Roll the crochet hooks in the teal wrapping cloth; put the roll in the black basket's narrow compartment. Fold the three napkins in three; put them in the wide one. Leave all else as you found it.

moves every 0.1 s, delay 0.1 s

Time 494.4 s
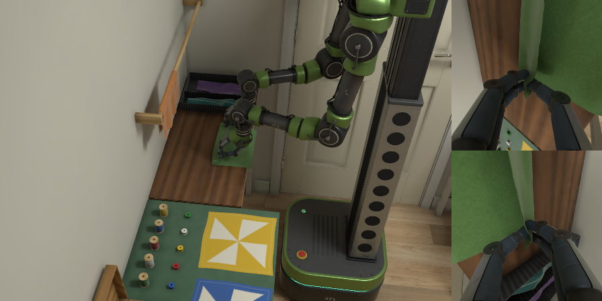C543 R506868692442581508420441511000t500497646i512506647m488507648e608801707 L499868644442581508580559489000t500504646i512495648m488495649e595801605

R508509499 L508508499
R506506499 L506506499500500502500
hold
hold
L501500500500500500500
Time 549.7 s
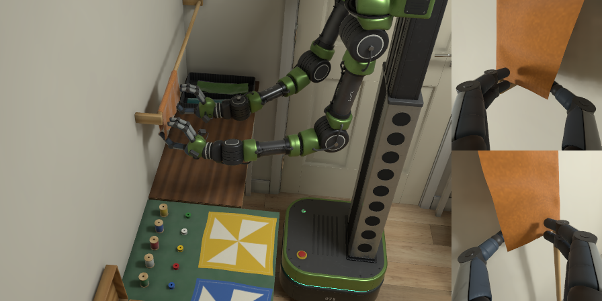C543 R458799650415447500553415500054t500464645i512536647m488535647e588794692 L452797600418447520449585513055t500537645i512464647m488465647e592801599

hold
R501500501t500502500i500497500m500497500 L501500502t500497500i500503500m500503500
R501501501t500505500i500495500m500495500 L501501502t500495500i500505500m500505500
R501502501i500495500m500495500 L500502502t500495500i500505500m500505500
R500503500t500505500i500494500m500495500 L500502501t500495500i500505500m500505500
R500503500t500505500i500494500m500495500 L500503501t500495500i500506500m500505500
R500503500t500505500i500494500m500494500 Lt500495500i500506500m500505500
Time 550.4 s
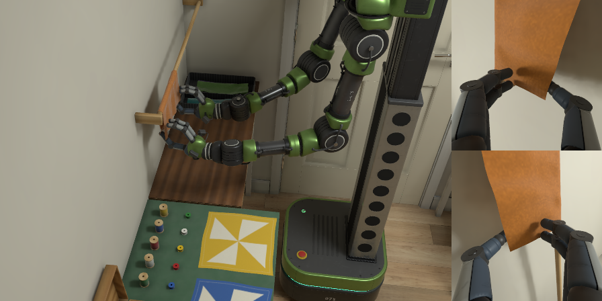C543 R458800650415447500553415500041t500470645i512529647m488529647e588794692 L451798601418447520449585513042t500530646i512471647m488471647e592801599

R501502501t500505500i500494500m500495500 L500502501t500495500i500506500m500505500
R501502501t500505500i500494500m500495500 L500502501t500495500i500506500m500505500
R500502501t500505500i500494500m500494500 L500503501t500495500i500506500m500505500
R500503501t500505500i500494500m500494500 L500503501t500495500i500506500m500505500
R500503501t500505500i500494500m500494500 L500503501t500495500i500506500m500505500
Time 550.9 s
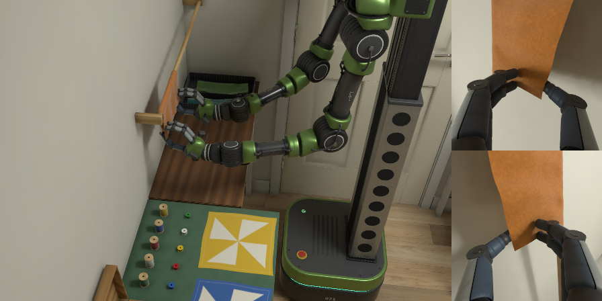C543 R457801650415447500553415500025t500478645i512520647m488520647e587794691 L451799601418447520449585513026t500522646i512480647m488479647e591801599

R500503501t500505500i500494500m500494500 L500502502t500495500i500506500m500505500
R500503501t500505500i500494500m500494500 L501502502t500495500i500506500m500505500
Rt500505500i500494500m500494500 L501502501t500495500i500506500m500505500
R501503500t500505500i500494500m500494500 L500502501t500495500i500506500m500505500
R501503500t500505500i500494500m500494500 L500502501t500495500i500506500m500506500
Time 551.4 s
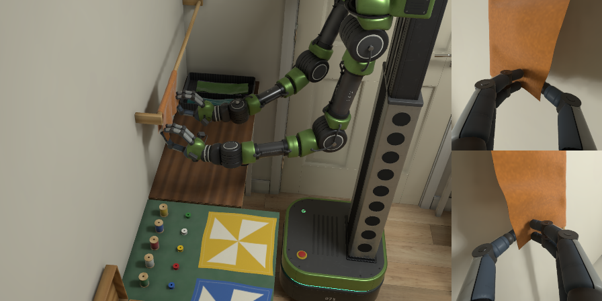C543 R457803650415447500553415500009t500485645i512511647m488512647e586793691 L451801601418447520448585513011t500515646i512488647m488486647e590801599

R501503500t500505500i500494500m500494500 L500502501t500495500i500506500m500506500
R500502501t500505500i500494499m500494499 L500502501t500495500i500506500m500506500
R500502501t500505500i500494499m500494499 L500502501t500495500i500507499m500506500
R500502501t500505500i500494500m500494500 L500502501t500495500i500507499m500506500
Rt500505500 Lt500495500m500506500
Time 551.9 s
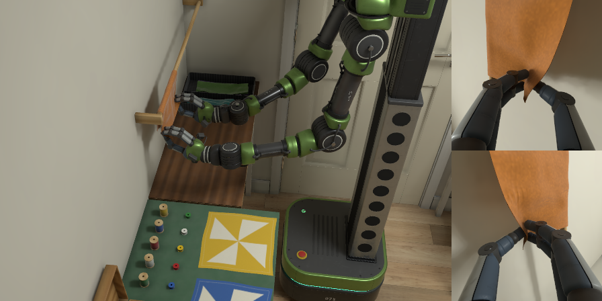C543 R457804650415447500553415500000t500491646i512504647m488504647e586793691 L450802601418447520448585513000t500508646i512496647m488494647e590800599

Rt500506499 L501501501t500494499m500506499
Rt500505498i500496498m500496498 Lt500495498i500505498m500504498
Rt500510495i500491496m500491496 Lt500489495i500510496m500509496
Rt500515493i500488494m500488494 Lt500485492i500514493m500512494
Rt500516492i500487494m500487494 Lt500484492i500514493m500513494
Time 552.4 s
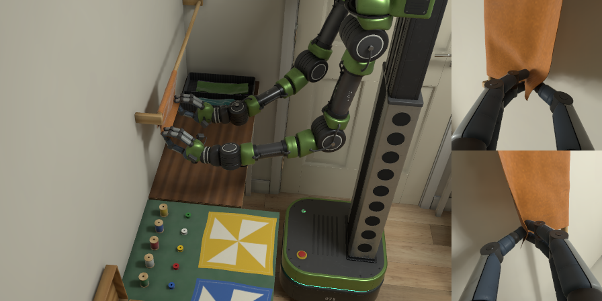C543 R457804650415447500553415500000t500493646i512503648m488503647e585793690 L450803601418447520448585513000t500507646i512496648m488495648e589800599

hold
hold
hold
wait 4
R506498500500501498500 L506497501500500499500
R511497500500501496500 L511496501499499496500
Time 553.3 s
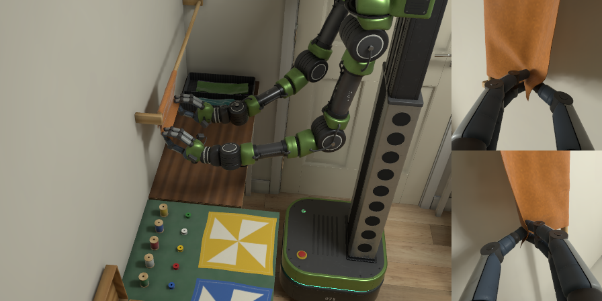C543 R457804650415447500553415500000t500493646i512502648m488502647e586793691 L450803601417447520449585513000t500507646i512497648m488496647e590800599

R519495499500502494500 L519494500499498493500
R526492498500504491500 L526492499498497491500
R532490497499505489500 L532490498498497488500
R536490496499505487500 L536489497497496486500
R538490496499505486500 L538489497497496485500
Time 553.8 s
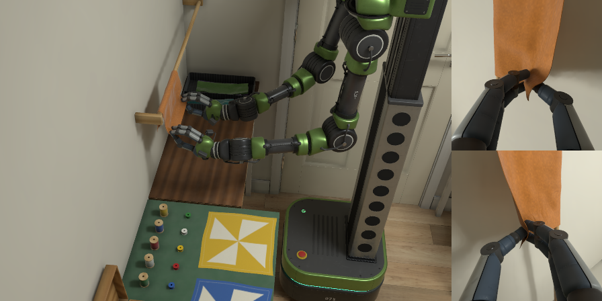C543 R467802649409458505542409498000t500493646i512502648m488502647e596797694 L460800601410460519461591509000t500507646i512497648m488497647e603802600

R539490496499505485500 L538489496497495484500
R539489496499504484500 L537489497497496484500
R538489496499504484500 L537489497497496484500
R537488497499503484500 L536489498497497484500
R536488498498503484500 L536489499497498484500
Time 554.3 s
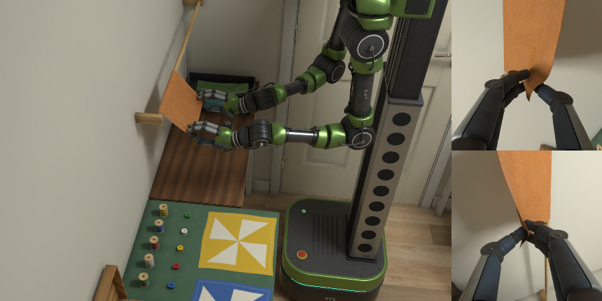C543 R482798647403480511520402498000t500494646i512503648m488502647e605799697 L475797599403482515482598503000t500507646i512497648m488497647e617801602

R536488499498503484500 L535489500497499483500
R535488500498502484500 L534490501497499483500
R534489503498501484500 L532492504497499484500
R532490505498501484500 L530493507498500484500
R530492510498501484500 L529496511498500485500
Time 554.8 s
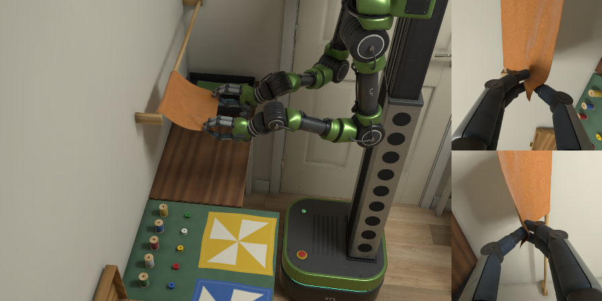C543 R496795647401503513497400500000t500494646i512503648m488502647e609800699 L488794600401506514506600499000t500507646i512497648m488497647e624799603

R528494514498501485500 L527498515498500486500
R526496518498501487500 L526500519498500488500
R524498521499500488500 L524502522498500489500
R522501525499500489500 L523504526499500490500
R521503529499500489500 L522507529499500490500
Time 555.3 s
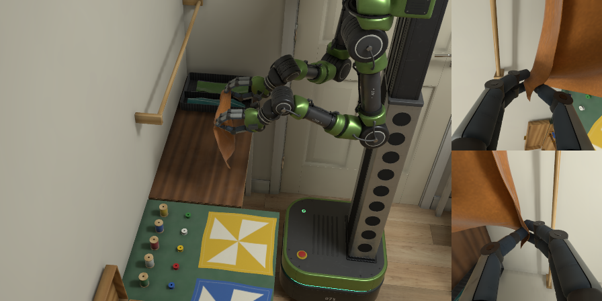C543 R506794654403522512478403502000t500494646i512503648m488503647e612801702 L498795607404524513523597497000t500506646i512497648m488497647e627799600

R520505531499501490500 L521509531499500491500
R519507532499501491500 L521509531499501491500
R520508532499501492500 L521510530499501492500
R521509531499501492500 L523511529499501492500
R523510530499500492500 L524512527499500492500
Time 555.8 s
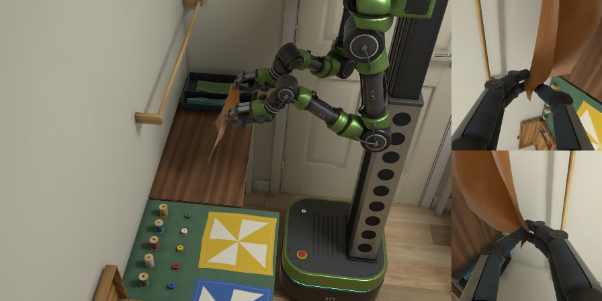C543 R514797667407535513465406504000t500494646i512503648m488503647e619802709 L507799619407536513535593495000t500506646i512497648m488497647e629798594

R524511528499500492500 L526513526499500493500
R525512526499500493500 L526513524499500493500
R526513524499501493500 L527514523499500493500
R528514523499501494500 L529515521499500493500
R529515522499500494500 L530515520499501494500
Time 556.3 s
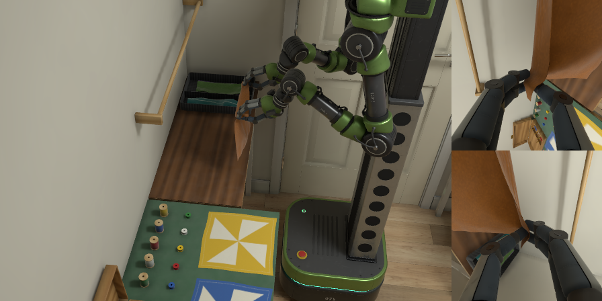C543 R524803677411545512456411506000t500494646i512503648m488503647e629801716 L518805629411545512545589494000t500506646i512497648m488497647e630797587

R529515521499500494500 L530516520499501494500
R529515520499500494500 L530515519500500494500
R527514518500500494500 L528515518500500494500
R524513516500500495500 L524513516500500495500
R519510513500500496500 L519510512499500496500
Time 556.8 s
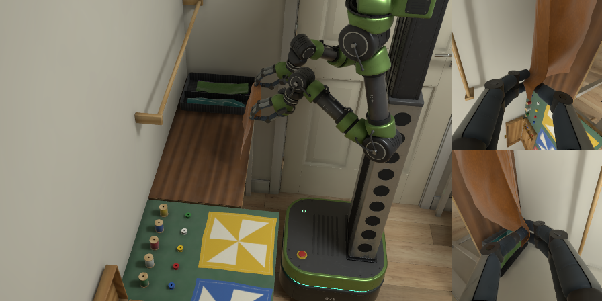C543 R536809685415552511448415507000t500494645i512503648m488503647e640798723 L529811637415552512551585493000t500506646i512497648m488497647e630795579

R514507509500500497500 L514507509
R508504506 L508505505500501498500
R504502503
hold
L501500500
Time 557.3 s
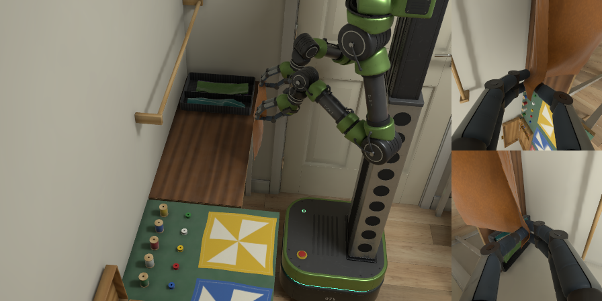C543 R539811687417554511446416507000t500494645i512503648m488503647e644797725 L533814639417554512554584493000t500506646i512497648m488497647e629795577

hold
hold
hold
hold
R500500499 L500500499
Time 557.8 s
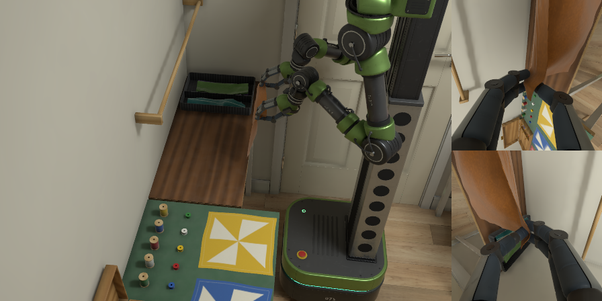C543 R539811687417554511446416507000t500494645i512503648m488503647e644797725 L533814639417554512554584493000t500506646i512497648m488497647e629795576

hold
hold
L500500500
hold
hold
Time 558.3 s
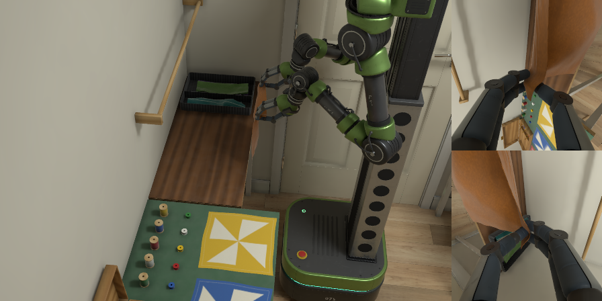C543 R539811687417554511446416507000t500494645i512503648m488503647e644797725 L533814639417554512554584493000t500506646i512497648m488497647e629795577

hold
hold
hold
hold
hold
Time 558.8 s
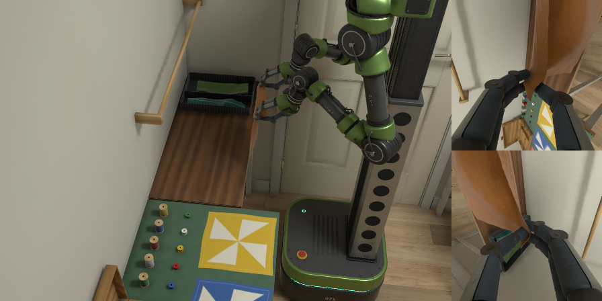C543 R539811687417554511446416507000t500494645i512503648m488503647e644797725 L533814639417554512554584493000t500506646i512497648m488497647e629795577

hold
hold
hold
hold
hold
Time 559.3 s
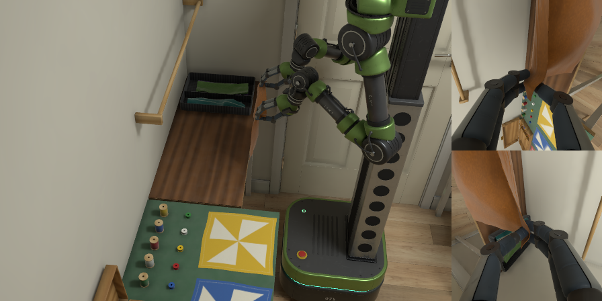C543 R539811687417554511446416507000t500494645i512503648m488503647e644797725 L533814639417554512554584493000t500506646i512497648m488497647e629795577

hold
hold
hold
hold
hold
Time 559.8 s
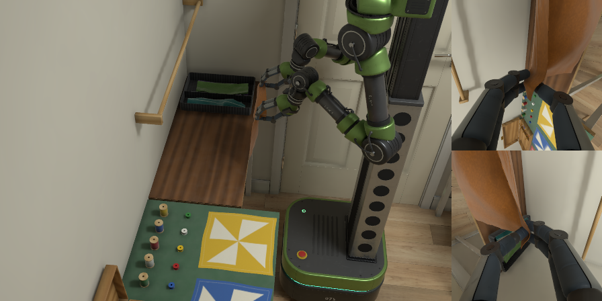C543 R539811687417554511446416507000t500494645i512503648m488503647e644797725 L533814639417554512554584493000t500506646i512497648m488497647e629795577

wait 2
R501503500499500499500 L501503500
R501507500 L501506500500500499500
R502513500499501498500 L502512499
R503518500500501497500 L502517499499499498500
R503523500499501496500 L502522499499499497500
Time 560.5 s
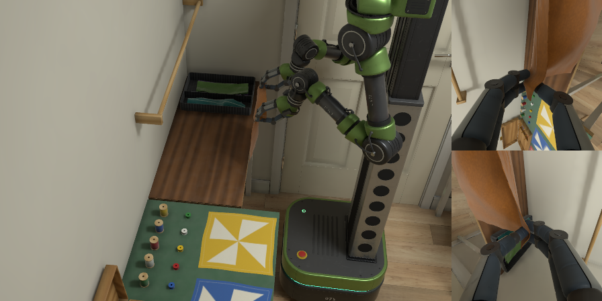C543 R540815687418556511445417508000t500494645i512503648m488503647e645797725 L533817638417555512555583493000t500506646i512497648m488497647e629795576

R502526500499500496500 L502525499499500497500
R501527501499500495500 L501526499499500496500
R499528501499500495500 L501527499499500496500
R495526501499500494500 L499527499500500495500
R491524501499500494500 L497526500500500495500
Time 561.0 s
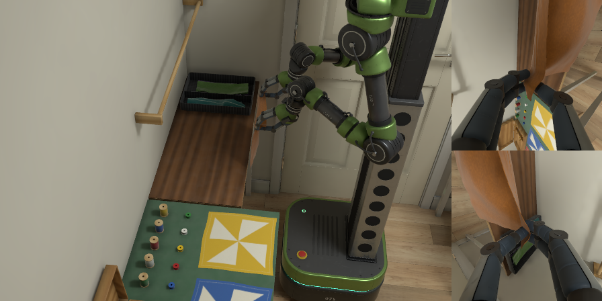C543 R540826687422562511439421509000t500494645i512503648m488503647e645797724 L533828638420560511559580492000t500506646i512497648m488497647e630795577

R486520501499500493500 L493524500499500494500
R482518502499500493500 L490521501499500494500
R478514503499500493500 L485518502499500494500
R475512504499500493500 L482515502499500493500
R473510504499500494500 L478513503499500493500
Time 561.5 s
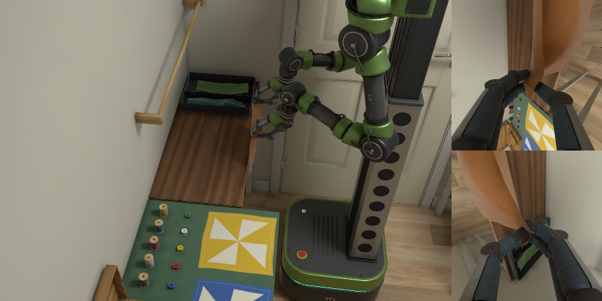C543 R532833688428569510432427510000t500494645i512503648m488503647e638799717 L529837639426566510566575491000t500506646i512497648m488497647e627797583

R472509504499500494500 L476510503499500493500
R472509504499500494500 L474509503499500493500
R473509504499500493500 L474508503499500493500
R473510504499500493500 L474509503499500493500
R474511504500500493500 L474509503499500493500
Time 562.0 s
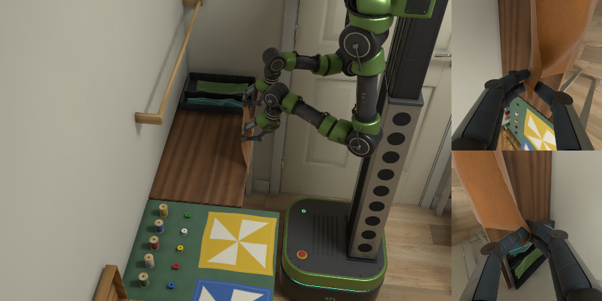C543 R521838690435575509425434511000t500494645i512503648m488503647e625801711 L518841640433573509573568490000t500506646i512497648m488497647e616800593

R474513503499500493500 L475510503499500493500
R475514503499500493500 L475511503499500493500
R476515503499500493500 L477513503499499493500
R477515504499500493500 L477514503499499493500
R477516503499500493500 L478514503499500492500
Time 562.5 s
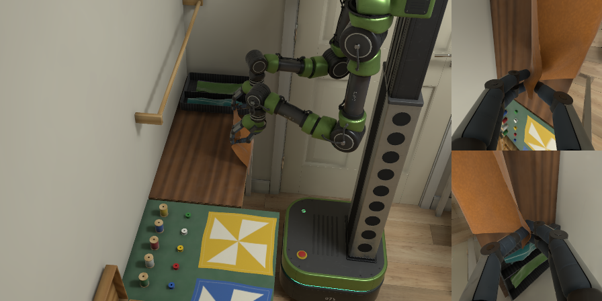C543 R510844691443582508419442512000t500494645i512503648m488503647e611801708 L508847641441580508579560489000t500506646i512497648m488497647e604802600

R477516503499500493500 L477514503499500492500
R477517503499500493500 L477515503499500492500
R477517503499500494500 L477515503499500493500
R477518503500500494500 L478515502499500493500
R478518503500500495500 L478515502499500494500
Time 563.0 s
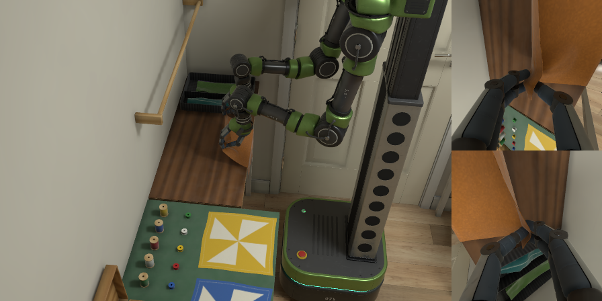C543 R500852693451587506414450512000t500494645i512503648m488503647e598799706 L499853643450586506585551488000t500506646i512497648m488497647e591800606

R478518503500500495500 L478515503499500494500
R479518503499500495500 L479515503500500495500
R480517503499500496500 L480514502500500495500
R483515503499500497500 L483513502500500496500
R487511502500500498500 L487510502499500497500
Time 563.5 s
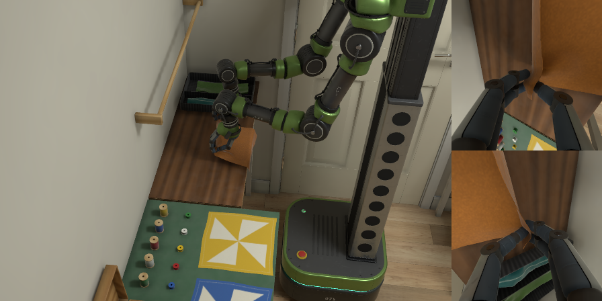C543 R492859694457590506411456513000t500494645i512503648m488503648e586795705 L490860644456590506589544488000t500506646i512497648m488497647e579798610

R491507501500500498500 L491507501
R495504501 L495503500500500499500
L498501500
hold
hold
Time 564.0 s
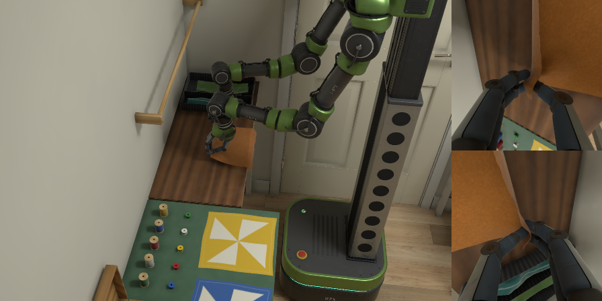C543 R489861694458591506410458513000t500494645i512503648m488503648e582793705 L487862644458591506590542488000t500506646i512497648m488497647e575796612

hold
hold
hold
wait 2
R499499500 L498499500
R496499501 L495499501
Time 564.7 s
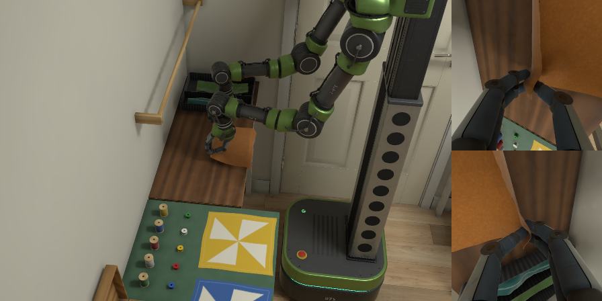C543 R489861694458591506410458513000t500494645i512503648m488503648e582793705 L487862644458591506590542488000t500506646i512497648m488497647e575796612

R494499501 L492499502
R493499501 L492499502
R495498501 L495499501
hold
hold
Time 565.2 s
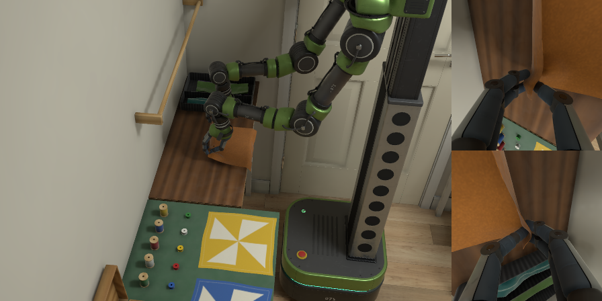C543 R486861695458591506410458513000t500494645i512503648m488503648e579792705 L484862645458591506590542488000t500506646i512497648m488497647e572795613

hold
hold
hold
hold
R503499500500499501500 L502499500500501501500
R505498499 L504499500
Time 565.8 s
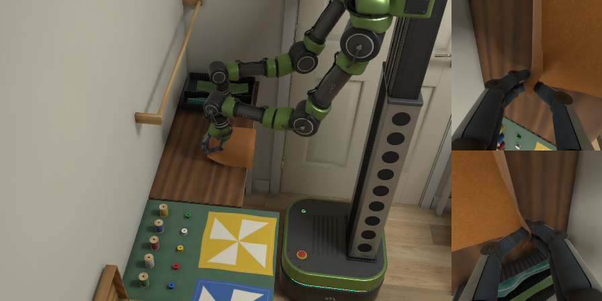C543 R486861695458591506410458513000t500494645i512503648m488503648e579792705 L484862645458591506590542488000t500506646i512497648m488497647e572795613

R509497499501500502500 L507499499500500502500
R512495498501500503500 L509499499500500503500
R515494498501500504500 L511500498500500504500
R517494498500500504500 L511500498501500505500
R518494498500500504500 L512501498501500505500
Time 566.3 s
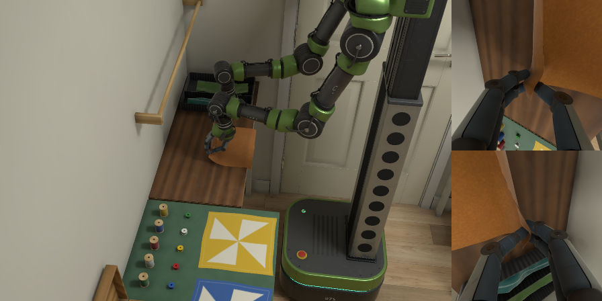C543 R491860694455589506412454512000t500494645i512503648m488503648e586795705 L487862644454589506588546488000t500506646i512497648m488497647e578797611

R518495498501500504500 L511502499501500505500
R518498498501500505500 L512503499500501505500
R517500498501500505500 L511503499500501505500
R518503498501500505500 L512504498500500505500
R518504498501500505500 L511504498501500505500
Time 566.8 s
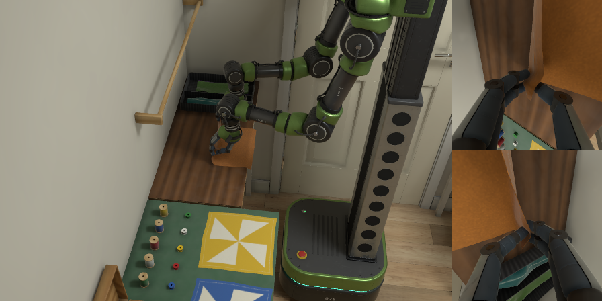C543 R498859693449586507415449511000t500494645i512503648m488503648e596799706 L491863644448585507584552487000t500506646i512497648m488497647e585799609

R517506498500500505500 L511505498501500504500
R516508498500500504500 L510505498501500504500
R516510498500500504500 L510506499
R516511498501500504500 L510506499500500503500
R515511498 L510507499500500503500
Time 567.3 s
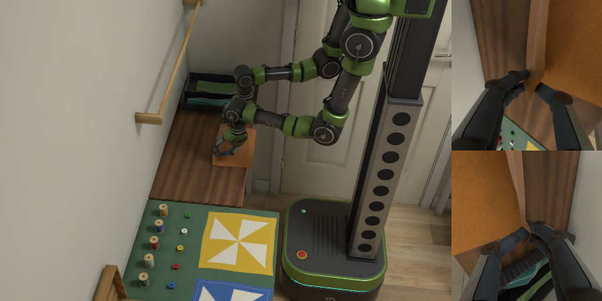C543 R504862692444582508418443511000t500494645i512503648m488503647e606800707 L495865643444583508582556488000t500506646i512497648m488497647e591800606

R515512498500500503500 L510507498500500503500
R514512499500500503500 L509508498
R513513499 L509508498500500502500
R512512499500500502500 L507507499501500502500
R511511499 L507506499
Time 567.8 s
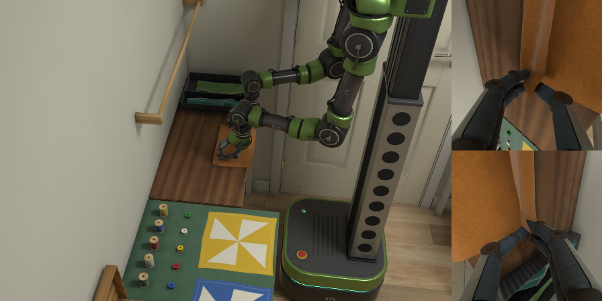C543 R509868692441580508420441511000t500494645i512503648m488503647e612801708 L499869643441581508580559488000t500506646i512497648m488497647e595801605

R509509499 L506505499
R506506499500500501500 L505503500500500501500
L503502500
hold
hold
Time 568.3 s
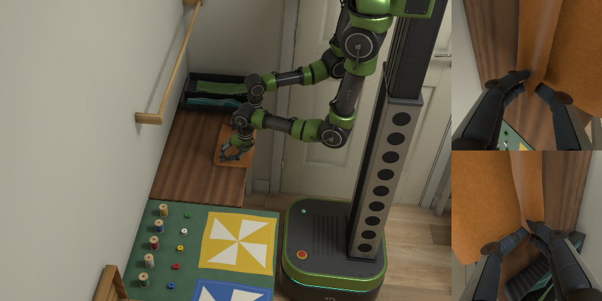C543 R511870691440580508421440511000t500494645i512503648m488503647e614801708 L500870643440580508579560489000t500506646i512497648m488497647e597801604

R501500500
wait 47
R502498500t500511495i500490495m500490495 L501498500t500488494i500511495m500508496
R502497500t500498498i500503498m500504498 L502497499t500502498i500497498m500495499
R502496500t500481500i500519499m500518499 L502496499t500518500i500485499m500485500
R502496500t500477501i500524500m500523500 L502496499t500523500i500479499m500479500
R502495500t500477501i500524500m500524500 L502495500t500522500i500475500m500476500
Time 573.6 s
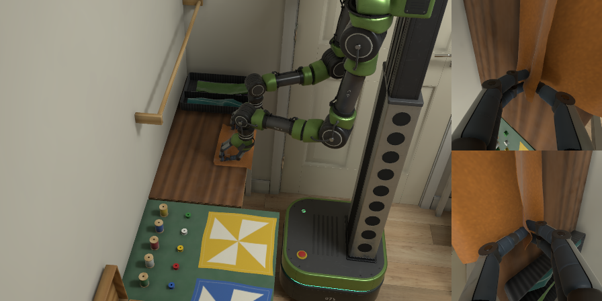C543 R512870691440580508421440511010t500485645i512512647m488512646e614801708 L500869642440580508579560489009t500515645i512490646m488489646e597801604

R502495499t500488500m500515500 L503495500t500512500i500484500m500484500
R502495499i500507500m500507500 L503496500t500505500
R503496499i500502500 L503496500
R505496500 L504496499500500501500
R507497499501500501500 L507496499
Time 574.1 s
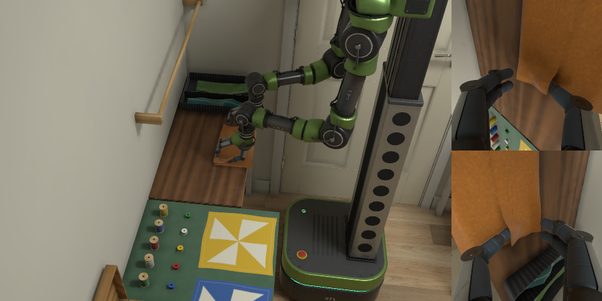C543 R512868691440580508421440511045t500468645i512531647m488530647e615801709 L501868642440580508579560489045t500532645i512470646m488470646e598801603

R511496499501500502500 L512496498500500502500
R515495498501499503500 L516495498501500503500
R519495498501500504500 L520494498501500504500
R521494497500500505500 L523494498501500505500
R523496497500500506500 L525496498501500506500
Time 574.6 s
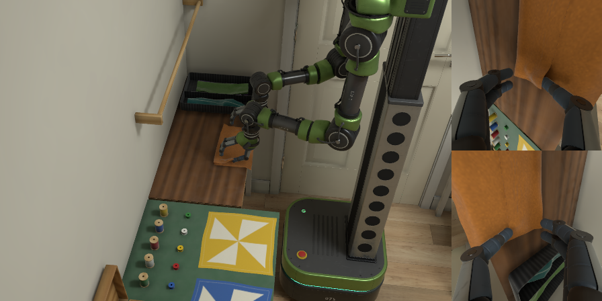C543 R517866691438578509423437510045t500468645i512530647m488530647e623802711 L506866642438578509577563489045t500532645i512470646m488470646e605802600

R523497498501500506500 L526497497501500507500
R523498498501500507500 L526498498501500507500
R523498498501500508500 L526499498501500507500
R524499498501500509500 L526500498501500507500
R524500497501499509500 L527500498501500507500
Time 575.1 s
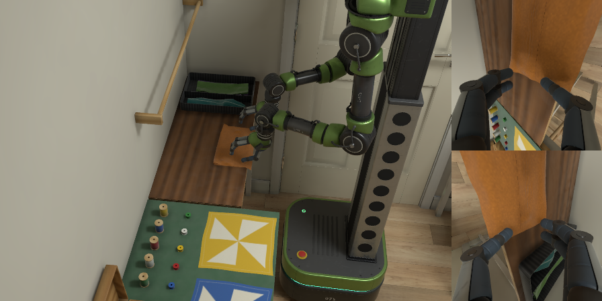C543 R526865690431571510429430509045t500468645i512530647m488530647e634800715 L516865641431572510571570490045t500532645i512470646m488470646e617800593

R524501498501499509500 L527500498501500507500
R523502498501500508500 L526500497501500508500
R520505498501500508500 L524502498501500508500
R516509498501500507500 L522505498501500507500
R513514499501500507500 L518511499501500507500
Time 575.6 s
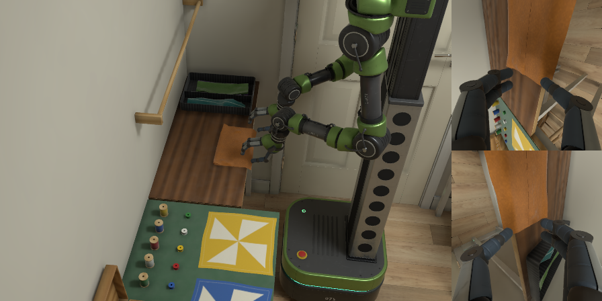C543 R535866689423562511438422508045t500468645i512530647m488530647e643798722 L526865640424564510563577491045t500532645i512470646m488470646e625798584

R510518499500500506500 L514516499501500507500
R507520499500500506500 L510520499501500506500
R504521499500500506500 L507522499501501506500
R501520500501499505500 L503522499501501505500
R497518501 L499521500501500505500
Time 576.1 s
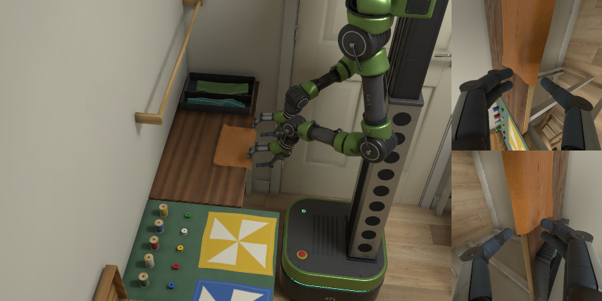C543 R538874688417555512445417507045t500468645i512530647m488530647e644797724 L531872640418556511556583492045t500532645i512470646m488470646e626797580

R491513501500500502500 L492516501
R486509502500500501500 L487512502
R483505502500500501500 L483507502500500501500
R484502503 L483503502
R487500502 L486500502
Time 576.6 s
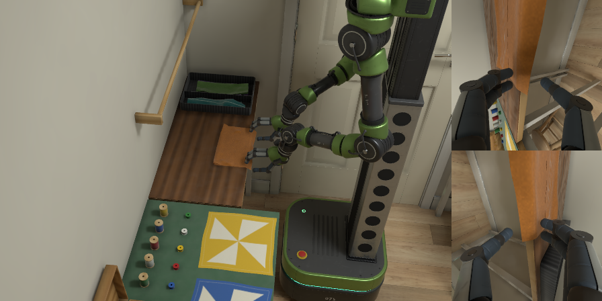C543 R533878689416553511447415507045t500468645i512530647m488530647e640799720 L527878640416553511553585493045t500532645i512470646m488470646e623798584

R491499501 L490499501
R495499500
L497499501
hold
hold
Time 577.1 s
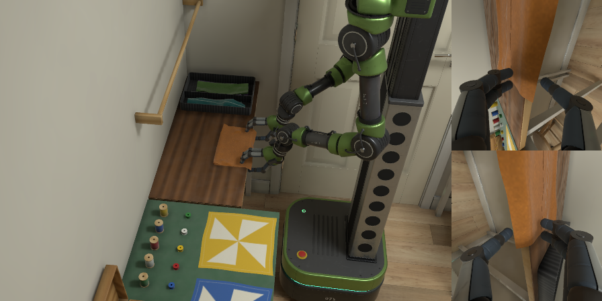C543 R530878689416553511448415507045t500468645i512530647m488530647e639799719 L523878641416553511552585493045t500532645i512470646m488470646e622799586

hold
R499498500 L500499500
R498497500 L499498500
R498495500 L500496500
R499493500 L500494500
R501492500 L502492499
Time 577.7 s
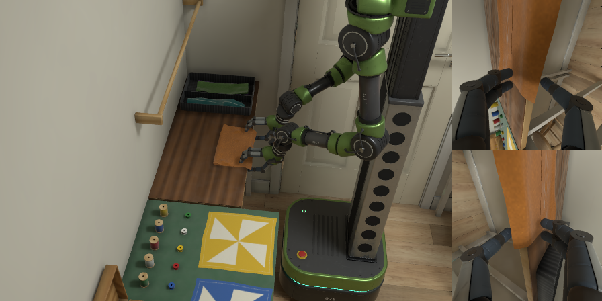C543 R530877689416553511448415507045t500468645i512530647m488530647e639799719 L523877641416553511552585493045t500532645i512470646m488470646e622799586

R502491500 L502491499
R503491500 L503490499
R502490500 L502490500
R502489500 L502489500
R502490500 L502490500
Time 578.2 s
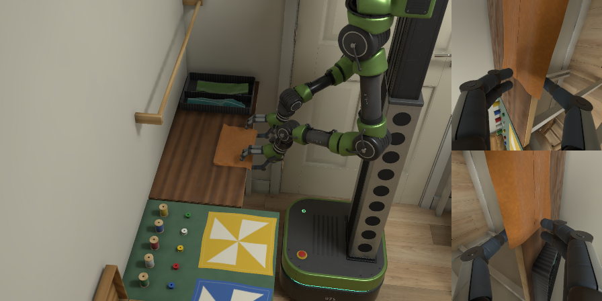C543 R530874689416553511447415507045t500468645i512530647m488530647e640799720 L523873641416553511552585493045t500532645i512470646m488470646e624798584

R501492500 L502493500
hold
L500498500
hold
hold
